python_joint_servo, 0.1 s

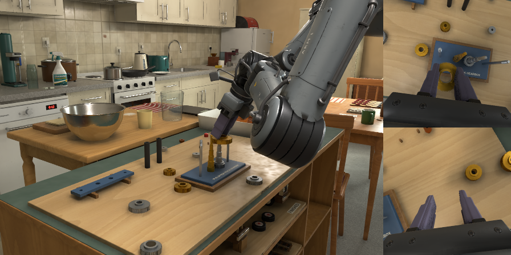R joints 78 43 -124 112 -46 -51 -12, 429 -251 93, 45 -15 -88, -30 -95 0, 47. L joints 13 23 -55 119 14 -91 -136, 417 61 173, 47 0 -88, -1 -100 0, 31. Torso joints 769. Base. Camera -54 890 425, 55 -80 -25, -82 -57 1
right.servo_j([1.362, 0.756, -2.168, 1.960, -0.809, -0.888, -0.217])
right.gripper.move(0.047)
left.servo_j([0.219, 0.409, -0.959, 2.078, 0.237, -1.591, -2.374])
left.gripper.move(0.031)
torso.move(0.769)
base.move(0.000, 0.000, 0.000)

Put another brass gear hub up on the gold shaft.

right.servo_j([1.341, 0.904, -2.154, 1.953, -0.707, -0.867, -0.363])
left.servo_j([0.286, 0.345, -0.996, 2.039, 0.228, -1.639, -2.348])
left.gripper.move(0.018)
